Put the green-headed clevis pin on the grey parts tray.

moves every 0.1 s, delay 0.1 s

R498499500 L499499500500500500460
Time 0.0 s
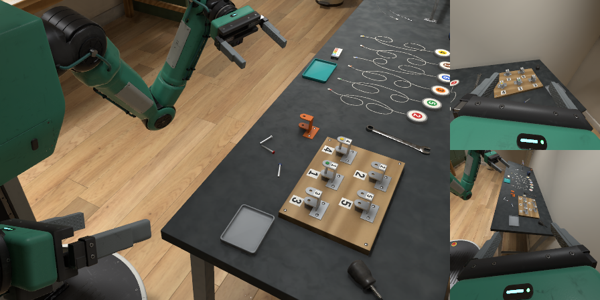C539 R470595338561543567579457456110e383644284 L525612473561527426422510439110e451681515

L502502496500499501460
L507506491501497502460
L514512484502495503460
L521517478503493505475
L525522472503492507500
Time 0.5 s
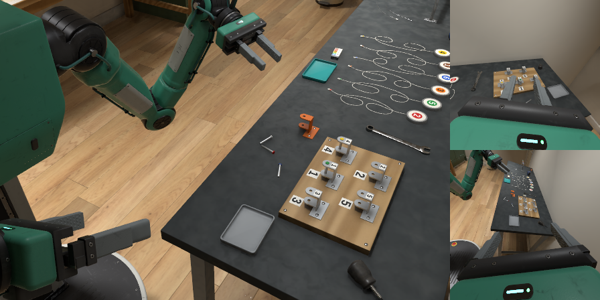C539 R470594338561543567579457456110e383644283 L532618466565533431425508434035e452681515

L528526469503490507500
L529529468504489508500
R499499500 L529531468504489508500e518498490
L528532470504490508500e518500486
L527535471504490508500e518502483
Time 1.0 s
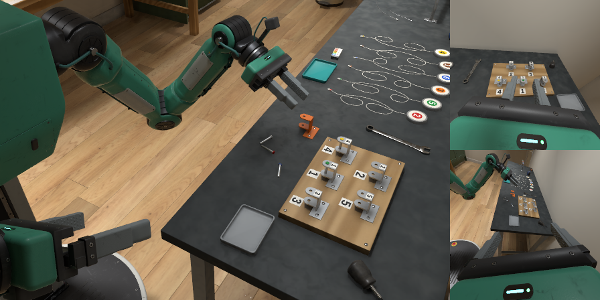C539 R470594338561543567579457456110e383644283 L547632451570545444437503423035e458680513

L524534474504490507500
L520533479503491506500
L515528485502492505500
L511524490502494505500
L507518493502496503500
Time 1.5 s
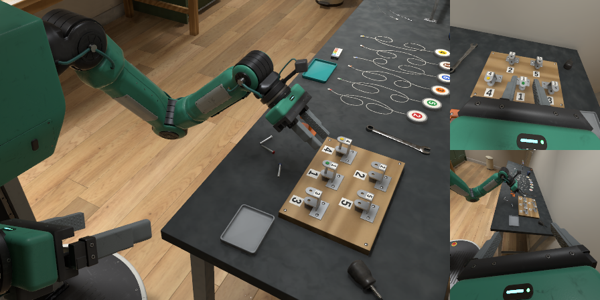C539 R470594338561543567579457456110e383644283 L558649440571556459450500414035e464681505

L505512496
L502507498
hold
hold
hold
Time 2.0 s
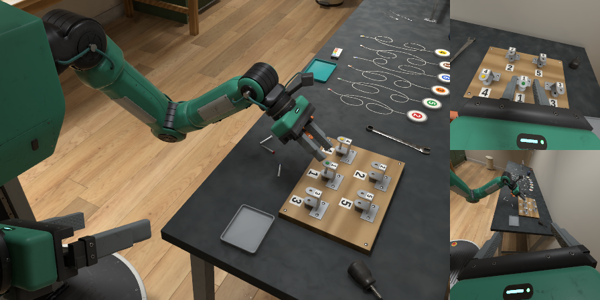C539 R470594338561543567579457456110e383644283 L561655438571558461452500412035e464682502

hold
hold
L498497501
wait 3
L499499500500500500482
L500501499
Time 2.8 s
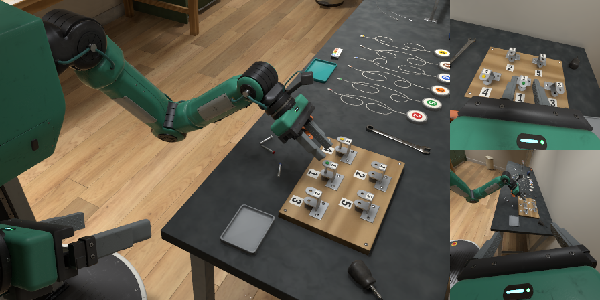C539 R470594338561543567579457456110e383644283 L560654439571558461452500412031e464682503

L501503499
L502504499
L501503499
L501503498
L502503498
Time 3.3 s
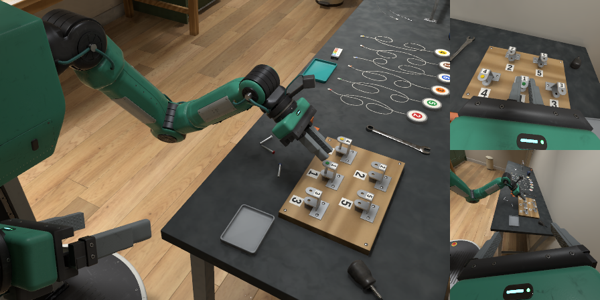C539 R470594338561543567579457456110e383644283 L561656438571558461452500412017e464683502

L502503499
L501504499
L501504499
L501503499
L501502499
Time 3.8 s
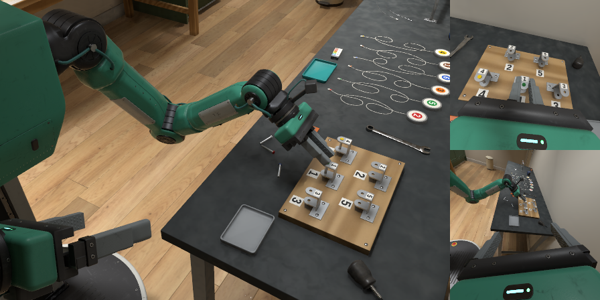C539 R470594338561543567579457456110e383644283 L563659437571558461452500412017e463683501

L500502499
L500501499
L499499500
hold
hold
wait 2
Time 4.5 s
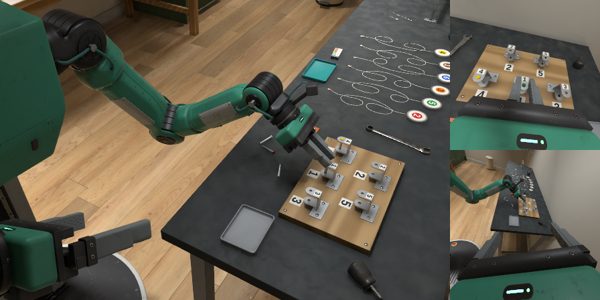C539 R470594338561543567579457456110e383644283 L563660437571558461452500412017e463683501

hold
L499499500500500500492
hold
L499499501
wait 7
L499497500
L499494500
L499489500
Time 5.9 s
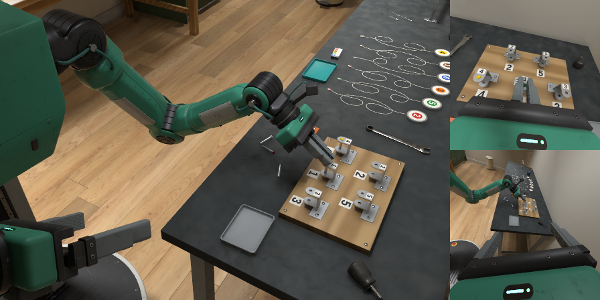C539 R470594338561543567579457456110e383644283 L563659437571558461452500412008e464683501

L499486500
L499483500
L499481500
L499480500
L499482500
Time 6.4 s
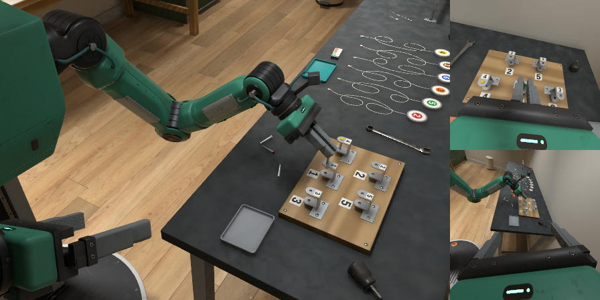C539 R470594338561543567579457456110e383644283 L563652437571558461452500412008e468681501

L499485500
L499488500
hold
hold
hold
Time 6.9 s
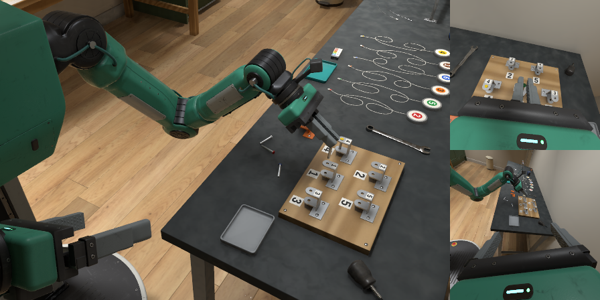C539 R470594338561543567579457456110e383644283 L564646437571558461452500412008e473678501

L490497495500502501500
L479495489501504502500
L469494482502506502500
L461495477503508503500e502501495
L455497473503509503500e502502492
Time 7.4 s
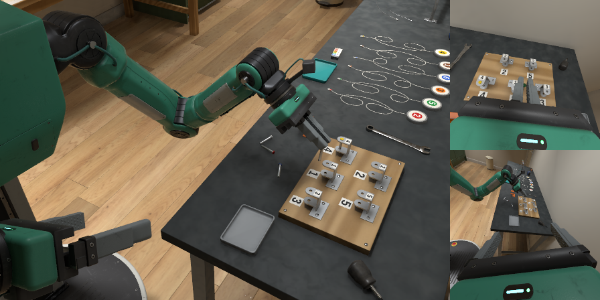C539 R470594338561543567579457456110e383644283 L554645431567561458446501416008e473678501

L452498471503510503500e502502492
L450501471503511504500e502503492
L450504471503511504500e505497500
L451510472503510504500e506493507
L453516474503510504500e501498504
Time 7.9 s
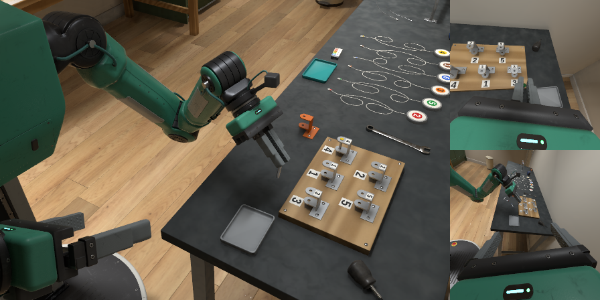C539 R470595338561543567579457456110e383644283 L531645417556567451433501426008e474679499

L463523479502509504500e491506500
L474527485502508504500e485508502
L485524492502506503500e485506505
L493518498501504502500e488504506
L497509500
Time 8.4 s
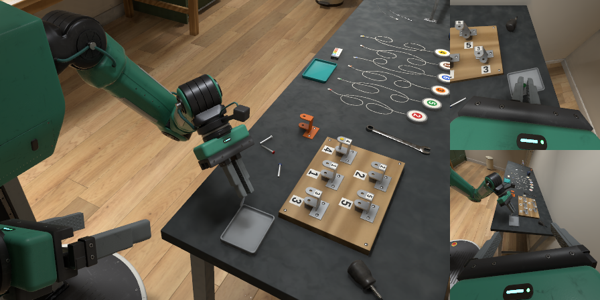C539 R470594338561543567579457456110e383644283 L514658407543573447422500437008e468680502

L499503500500501500500
L500499500
hold
L499500501
L499508499
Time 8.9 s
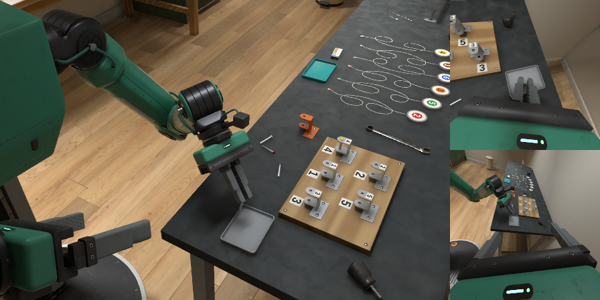C539 R470594338561543567579457456110e383644283 L514660407542573446421500438008e467681503

L501515497
L504514494
L506508491
L507505489
L507505489
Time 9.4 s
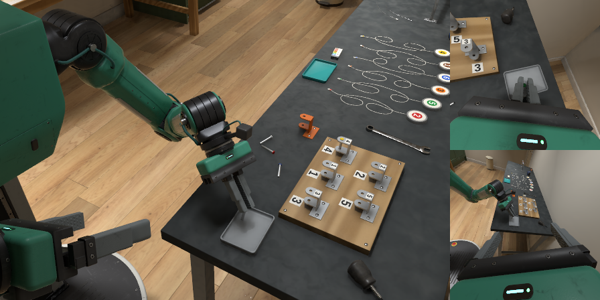C539 R470594338561543567579457456110e383644283 L516666404542573446421500438008e466682501

L507507490
L506509491
L505510492
L504511494
L503511496
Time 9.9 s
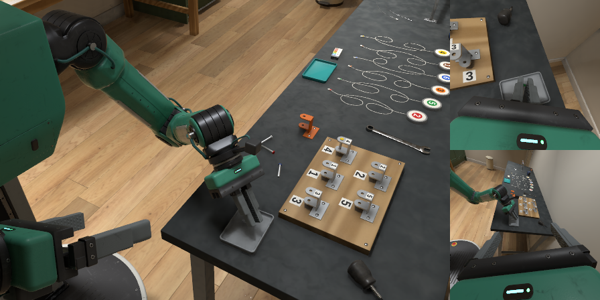C539 R470594338561543567579457456110e383644283 L520671399542573446421500438009e466683498

L501509498
L499505500
L499501500
hold
hold
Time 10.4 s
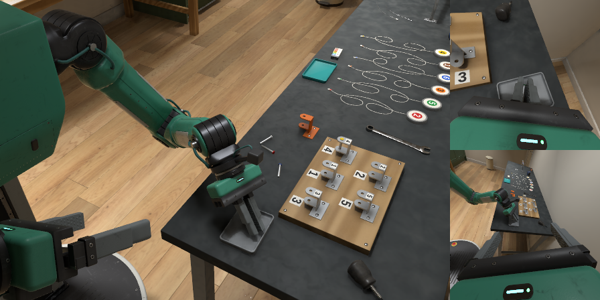C539 R470594338561543567579457456110e383644283 L521674398542573446421500438009e465684498

L499499501500500500510
hold
hold
hold
L499492501500500500537
L498484502
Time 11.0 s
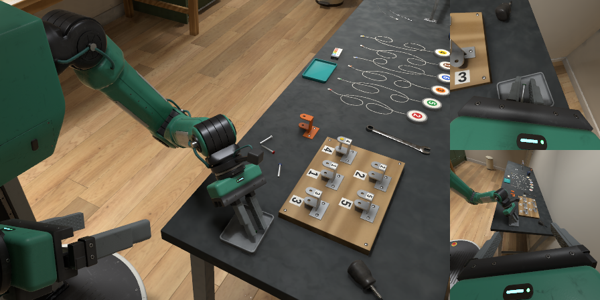C539 R470594338561543567579457456110e383644283 L521674398542573446421500438029e465684498

L494474507e511496495
L490466512e512494497
L486463518e513492502
L483466522e511491506
L485476519
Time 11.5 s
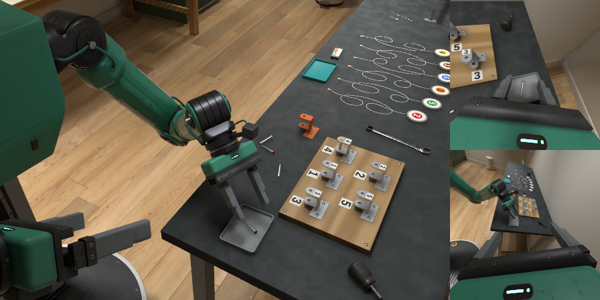C539 R470594338561543567579457456110e383644283 L517660403542573446421500438056e470681498

L489484513
L494492507
hold
hold
hold
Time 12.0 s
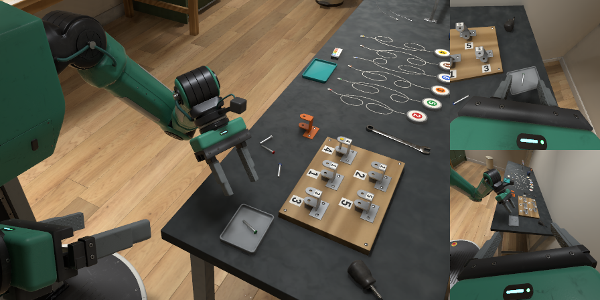C539 R470594338561543567579457456110e383644283 L513653409542573446421500438056e472679501

hold
hold
hold
hold
hold
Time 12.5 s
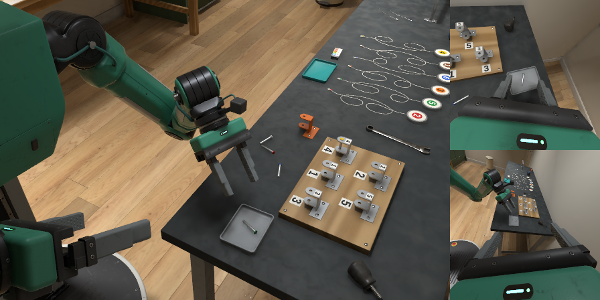C539 R470594338561543567579457456110e383644283 L513653409542573446421500438056e472679501

hold
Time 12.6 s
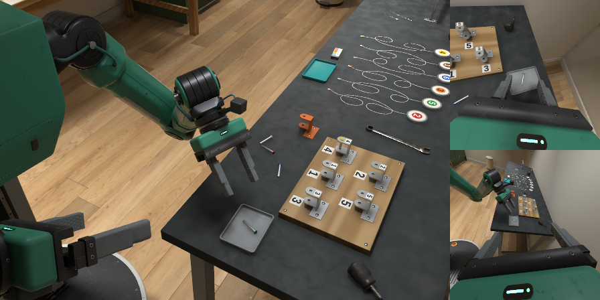C539 R470594338561543567579457456110e383644283 L513653409542573446421500438056e472679501

hold
hold
hold
hold
hold
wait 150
done
